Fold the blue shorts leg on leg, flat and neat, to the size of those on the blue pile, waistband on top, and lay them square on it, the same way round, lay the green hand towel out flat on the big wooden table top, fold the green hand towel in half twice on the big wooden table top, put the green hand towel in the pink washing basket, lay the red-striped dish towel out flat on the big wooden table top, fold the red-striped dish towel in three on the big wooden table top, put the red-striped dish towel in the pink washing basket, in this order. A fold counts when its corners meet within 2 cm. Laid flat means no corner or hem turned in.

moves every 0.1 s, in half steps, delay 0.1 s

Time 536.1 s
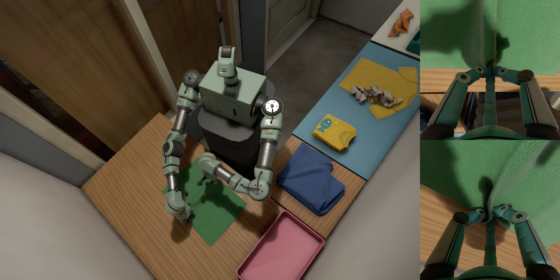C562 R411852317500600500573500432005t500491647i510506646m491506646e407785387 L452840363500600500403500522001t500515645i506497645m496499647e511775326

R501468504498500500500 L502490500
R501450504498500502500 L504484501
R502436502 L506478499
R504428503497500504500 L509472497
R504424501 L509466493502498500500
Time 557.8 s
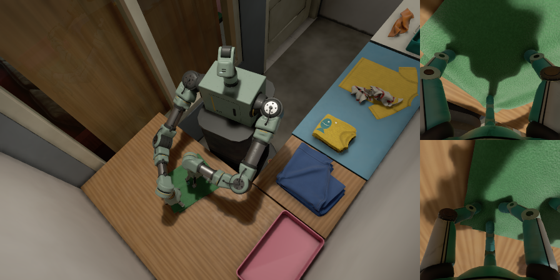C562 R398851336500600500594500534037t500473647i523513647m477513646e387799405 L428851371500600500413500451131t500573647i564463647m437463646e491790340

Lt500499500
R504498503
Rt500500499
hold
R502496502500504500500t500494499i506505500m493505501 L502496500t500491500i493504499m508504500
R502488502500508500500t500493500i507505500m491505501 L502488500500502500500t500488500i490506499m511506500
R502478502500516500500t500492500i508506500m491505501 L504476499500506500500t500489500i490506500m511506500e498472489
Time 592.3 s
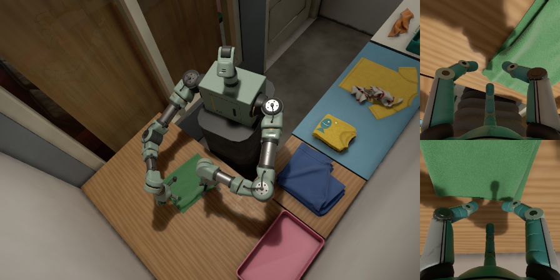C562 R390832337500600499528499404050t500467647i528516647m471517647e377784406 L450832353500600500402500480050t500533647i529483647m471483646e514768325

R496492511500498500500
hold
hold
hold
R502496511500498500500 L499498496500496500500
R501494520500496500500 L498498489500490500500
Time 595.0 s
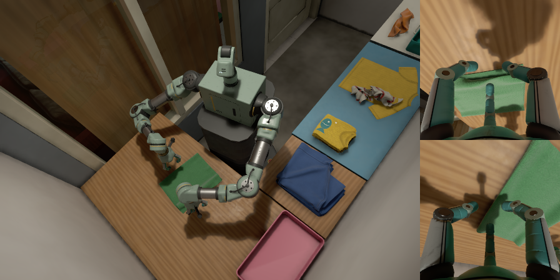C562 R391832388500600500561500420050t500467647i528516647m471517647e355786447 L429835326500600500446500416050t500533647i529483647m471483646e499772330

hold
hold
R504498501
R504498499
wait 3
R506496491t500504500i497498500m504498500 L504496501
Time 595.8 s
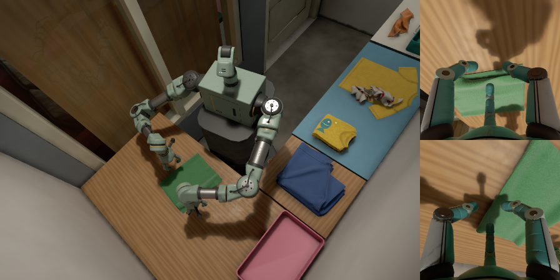C562 R391833388500600500561500420050t500467647i528516647m471517647e355786447 L429835326500600500446500416050t500533647i529483647m471483646e499772330

R507496481t500506498i493496498m507496498 L506494501500502500500
R510496465500498500500t500503500i497498500m503498500 L510492502500504500500
R510496451t500507498i492496497m508495497 L513490504500508500500
R513496437t500512496i486492494m514492494 L517488505500508500500
R514496429t500499501i502501501m499501501e530512432 L519488505500510500500
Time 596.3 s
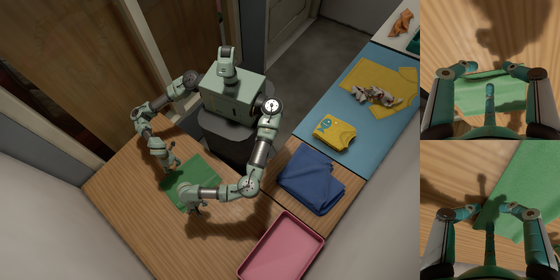C562 R392832380500600500561500421029t500477645i519511644m481511644e357786439 L430834326500600500443500418050t500533647i529483647m471483646e501771329

R517498426 L524486504500510500500
R519498426t500492503i509505504 L525486506500512500500
R519496426 L527486507500512500500
R519496426500498500500 L529486507500510500500
R519496426 L531486507500510500500
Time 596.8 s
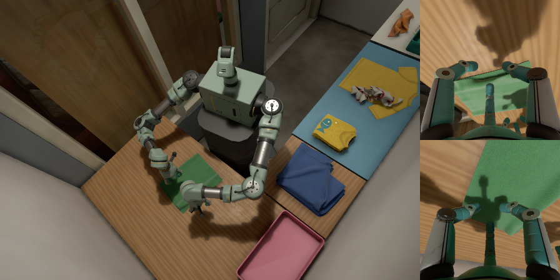C562 R396832363500600500561500421040t500472647i524514647m476514647e364787424 L435832327500600500436500423050t500533647i529483647m471483646e506769327

R518498428 L534486506500510500500
R520500428e549510437 L533486508500514500500
R520502428e553510438 L535486508500518500500
R522506429e557512439 L539486509500520498500
R520510430e561512441 L543486507500522498500
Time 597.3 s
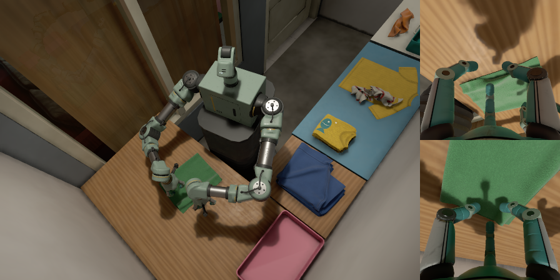C562 R399833347501600501562500421041t500471647i524514647m476514647e374788411 L442829328500600499428500431050t500533647i529483647m471483646e513767325

R522518431 L545488508502522500500
R522522433 L547486508502522500500
R522522439 L545488510500520500500
R519520446 L543488509500518500500
R515516458498500502500 L535490508500514500500
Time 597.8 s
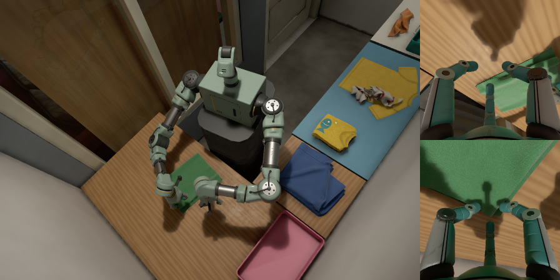C562 R404838332501600501562500422041t500471647i524514647m476514647e388790400 L452827330500600500418500443050t500533647i529483647m471483646e522765323

R511512471 L525492506500510500500
R507506485 L513494504
hold
hold
R499496504
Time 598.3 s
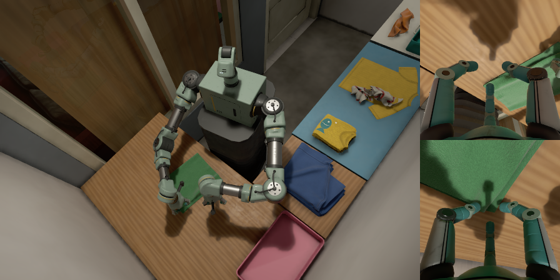C562 R405840328500600500562500422041t500471647i524514647m476514647e392790397 L455826330500600500415500447050t500533647i529483647m471483646e525764322

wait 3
R499496504
hold
hold
R499510504 L499498504
R500524502
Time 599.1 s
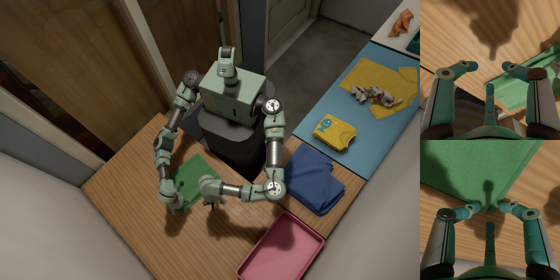C562 R405840328500600500562500422041t500471647i524514647m476514647e392790397 L455826330500600500415500447050t500533647i529483647m471483646e525764322

R500536502
R502538500
R502538500
R502536502
R500524502
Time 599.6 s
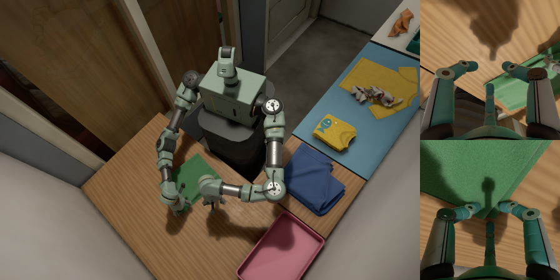C562 R405849327500600500562500422041t500471647i524514647m476514647e395794397 L455826330500600500415500447050t500533647i529483647m471483646e525764322

hold
hold
hold
R501502504t500505500i495497500m505497500
R501504506498500500500
Rt500505500
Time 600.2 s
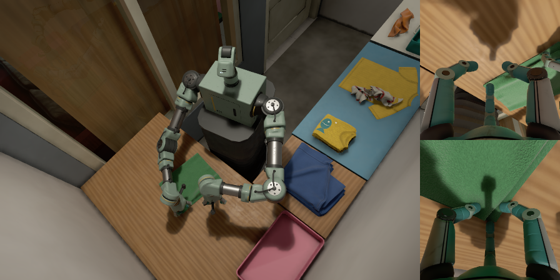C562 R405851327500600500562500421037t500474647i523513647m477513647e395795397 L455826330500600500415500447050t500533647i529483647m471483646e525764322

R499502508t500505500i495497500m505497500
Rt500505500i495497500m505497500
R499502508t500505500i495497500m505497500
Rt500505500i495497500m505497500
R499502508t500500499i495497500m505497500
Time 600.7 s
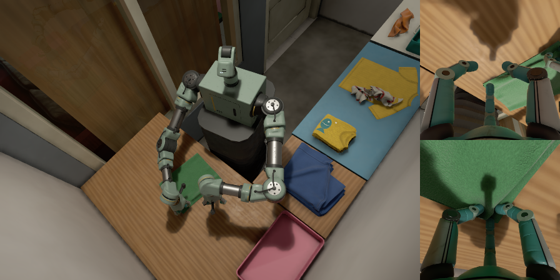C562 R404851328500600500562500421022t500479647i516509647m484509647e394795398 L455826330500600500415500447050t500533647i529483647m471483646e525764322

Rt500499500i495497500m505497500
R499502508i494497499m506496499
Ri494497499m506496499
R496502510i493497499m507496499
R496502510i493497499m507496499
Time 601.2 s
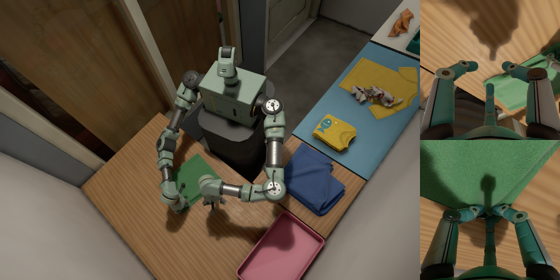C562 R404851328500600499562500422015t500480646i511506648m489507648e393796399 L455826330500600500415500447050t500533647i529483647m471483646e525764322

R496502510i493496498m508495498
Rt500505498i490495494m511494493
Rt500516493i477488484m524487483
Rt500525487i467482472m534481471
Rt500525486i465482470m535481469
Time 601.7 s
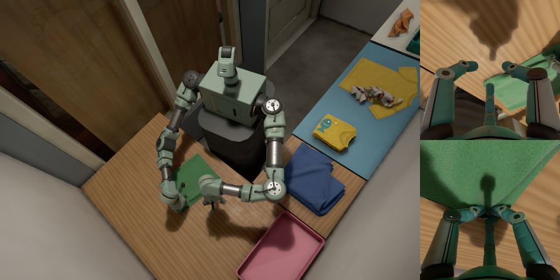C562 R404851329500600499562499422007t500485645i509503647m491503647e393796399 L455826330500600500415500447050t500533647i529483647m471483646e525764322

Rt500522487i466482470
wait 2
R497496506
R497490508
R494480509
R494470509
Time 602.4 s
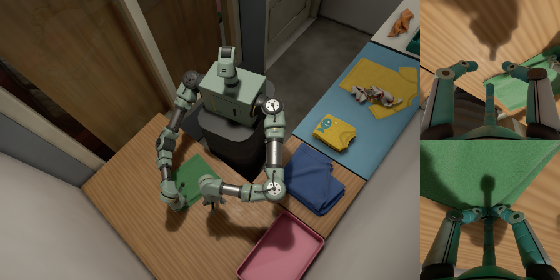C562 R403850330500600500562500422005t500486644i508502646m492501647e392796400 L455826330500600500415500447050t500533647i529483647m471483646e525764322

R494462509
R495460507
R497462508502500500500
R497462506
R497468506
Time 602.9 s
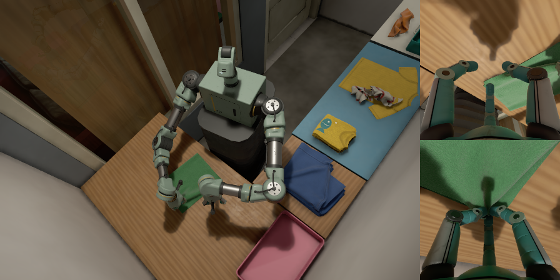C562 R402842331500600500562500422005t500486644i508502646m492501647e389792400 L455826330500600500415500447050t500533647i529483647m471483646e525764322

R497474506
R497484506
hold
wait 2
R502502500t500518489i470485475m530486474
R501508496498500500500t500504496i488496490m512496489
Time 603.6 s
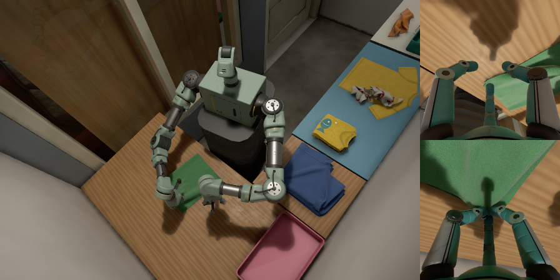C562 R402839331500600500562500421005t500486644i508502646m492501647e388790400 L455826330500600500415500447050t500533647i529483647m471483646e525764322

R501512494t500487502i511509499m489510499
R499510494t500482503i520514500m481515500
R501506496t500480504i522515501m478516501
Rt500489501i515509501m485509501
R502500502t500497500i505503500m494503500
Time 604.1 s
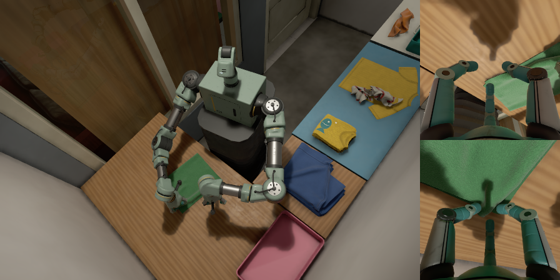C562 R401842329500600500562500421046t500468647i526515646m474515646e390791399 L455826330500600500415500447050t500533647i529483647m471483646e525764322

Ri500500501
Rm501499500
Rt500501500
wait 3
R501494504
R498488510
R495478515
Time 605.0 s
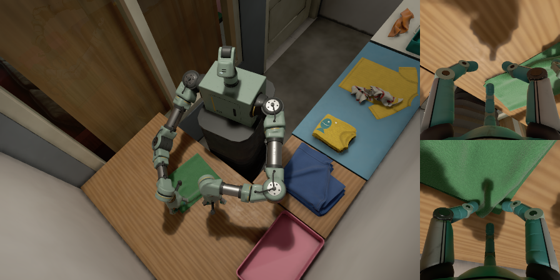C562 R402842329500600500562500421049t500468647i528517647m472516646e389791399 L455826330500600500415500447050t500533647i529483647m471483646e525764322

R490468525
R488464533
R485464540e470494521
R486468544
R486472548
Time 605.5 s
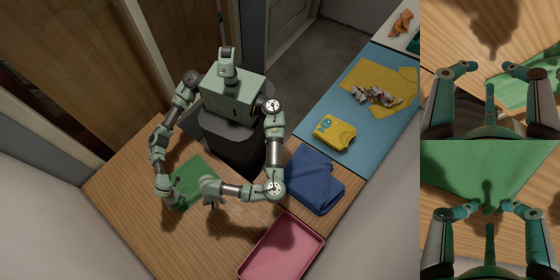C562 R400837334500600499562500421049t500468647i528517647m472516646e384790402 L455826330500600500415500447050t500533647i529483647m471483646e525764322

R485474550
R483476554
R482478556
R484482560
R484486560
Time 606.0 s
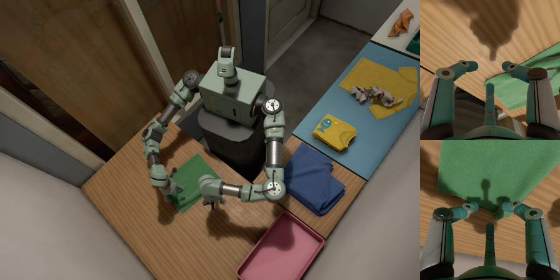C562 R396831346500600499562499421049t500468647i528517647m472516646e373787413 L455826330500600500415500447050t500533647i529483647m471483646e525764322

R487490555
R489494543
R495496528
hold
hold
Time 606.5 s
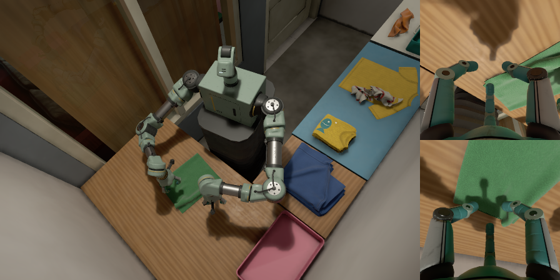C562 R393830355500600499562499421049t500468647i528517647m472516646e367786420 L455826330500600500415500447050t500533647i529483647m471483646e525764322

hold
hold
hold
R502498500
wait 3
R504498487t500496500i504502499m496502500
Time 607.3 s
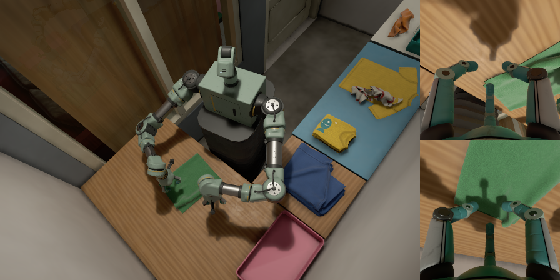C562 R393830355500600500562500421049t500468647i528517647m472516646e367786419 L455826330500600500415500447050t500533647i529483647m471483646e525764322

R509498469500502500500t500487500i511506499m489507500
R515500448t500488500e541508448
R517500434500504502500i508504500e553510440 L502498500
R518504428500504502500e559510437
R518506430500506502500
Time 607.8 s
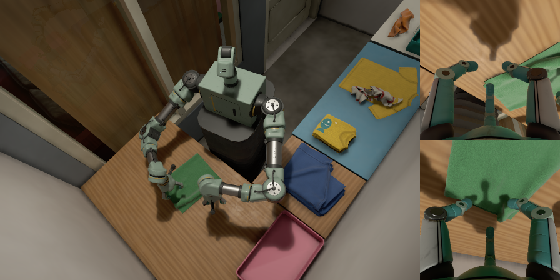C562 R396831344500600500560500420073t500455647i539522646m462522646e375787410 L455826330500600500415500447050t500533647i529483647m471483646e525764322

R517510438
R515514446500506500500
R512524451
R509534459
R507540469
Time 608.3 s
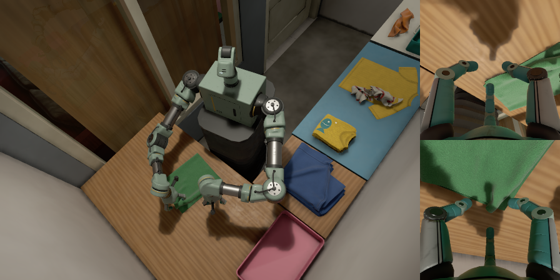C562 R399836331500600501558501418074t500455647i539522646m461523646e386788400 L455826330500600500415500447050t500533647i529483647m471483646e525764322

R506536479
R504522490
hold
hold
hold
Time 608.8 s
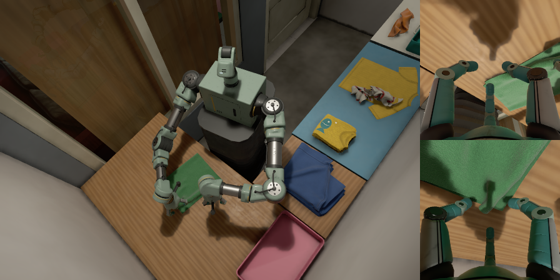C562 R399841328500600501558501418074t500455647i539522646m461523646e390790398 L455826330500600500415500447050t500533647i529483647m471483646e525764322

hold
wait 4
R499506504
R501516504498500500500
R501526504
R502526502
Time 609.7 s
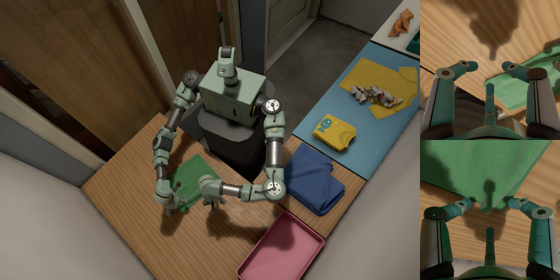C562 R399843328500600500558500418074t500455647i539522646m461523646e391792398 L455826330500600500415500447050t500533647i529483647m471483646e525764322

R502526502
R502524502
R501516504
hold
hold
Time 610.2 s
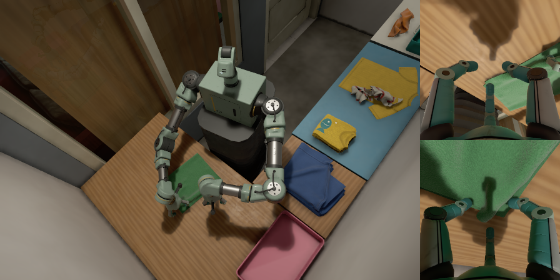C562 R399848328500600500558500418074t500455647i539522646m461523646e392794399 L455826330500600500415500447050t500533647i529483647m471483646e525764322

hold
Rt500504500i496498500m503498500
Rt500505500m504497500
Rt500505500i496498500
Rt500505500i496498500m504498500
Rt500505500i496498500m504498500
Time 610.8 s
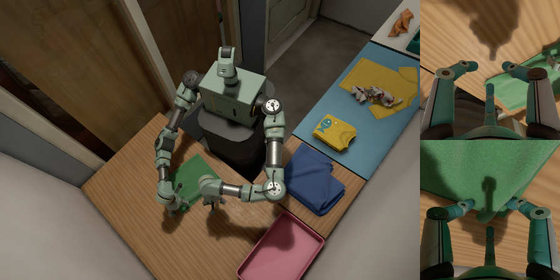C562 R399849328500600500558500418065t500460647i535520646m465520646e392794399 L455826330500600500415500447050t500533647i529483647m471483646e525764322

Rt500505500i496498500m504498500
Rt500505500i496498500m504498500
Rt500505500i496498500m504498500
Rt500505500i496498500m504498500
Rt500505500i496498500m504498500
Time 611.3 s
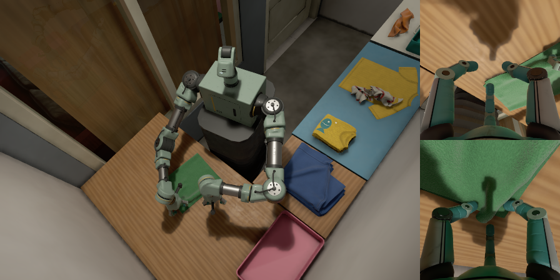C562 R399848328500600500558500418052t500468647i530517646m470518646e392794399 L455826330500600500415500447050t500533647i529483647m471483646e525764322

Rt500505500i496498500m503498500
Rt500505500i496498500m503498500
Rt500505500i496497500m503498500
Rt500505500i496497500m503498500
Rt500505500i496497500m503498500
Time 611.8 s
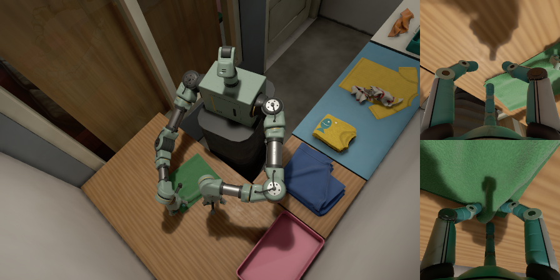C562 R399848328500600500558500418039t500475647i524514646m475515646e392794399 L455826330500600500415500447050t500533647i529483647m471483646e525764322

Rt500505500i496498500m503498500
Rt500505500i496498500m503498500
Rt500505500i496498500m503498500
Rt500505500i496498500m503498500
Rt500505500i496498500m503498500
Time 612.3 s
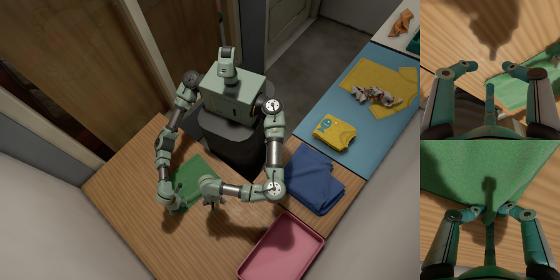C562 R399848328500600500558500418026t500483647i519511647m479512646e392794399 L455826330500600500415500447050t500533647i529483647m471483646e525764322

Rt500505500i496498500m503498500
Rt500505500i496497500m503498500
Rt500505500i496497500m504498500
Rt500505500i495497500
Rt500506499m504498500
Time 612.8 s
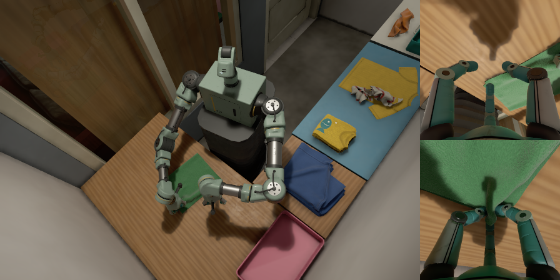C562 R399848328500600500558500418015t500489647i514508647m483510646e392794399 L455826330500600500415500447050t500533647i529483647m471483646e525764322

Rt500507499i495496499m504497500
Rt500507499i494496499m504497500
Rt500502499i494495499m505497500
Ri498497498m506496499
Rm507496499
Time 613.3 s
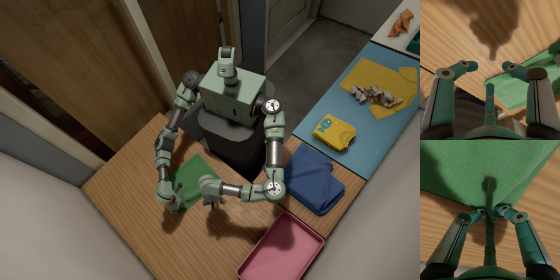C562 R399848328500600500558500418012t500490649i512509649m486509648e392794399 L455826330500600500415500447050t500533647i529483647m471483646e525764322

Rm507496499
Rm507496498
Rm508495498
Rt500514493i485491492m515491491
Rt500524486i473484481m527484480
Rt500531478i465479470m535479468
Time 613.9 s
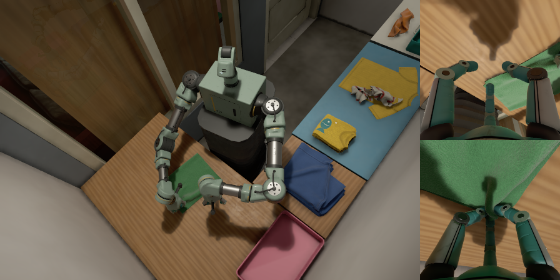C562 R399848328500600500558500418007t500491648i512508647m490506648e392794399 L455826330500600500415500447050t500533647i529483647m471483646e525764322

Rm534480469
Rt500530479
hold
R499498504
hold
R499496506
R499496506
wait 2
R499496504
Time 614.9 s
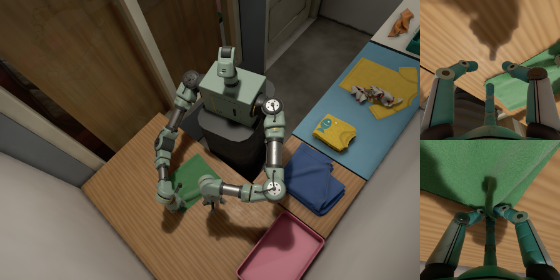C562 R399849329500600500558500418006t500491647i511507647m491506648e392794399 L455826330500600500415500447050t500533647i529483647m471483646e525764322

hold
hold
R499496504
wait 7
R499490506 L496498499500504500500t500503500i503498500m497498500
R497480508 L492498497500510500500
R494468511 L487500492500520500500i502499500m498499500
R492456513 L482500489500528500500
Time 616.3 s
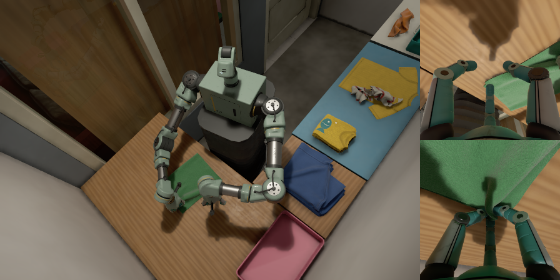C562 R398847329500600500558500418006t500491647i511507647m491506648e391794400 L454826330500600500414500449055t500536647i531482647m469482646e524764322

R489448516 L476500486500534500500
R487442518 L472500485500538500500
R484442522 L468502484500540500500
R484442522 L468504486500542500500
R484448522 L468504486500542500500e466504507
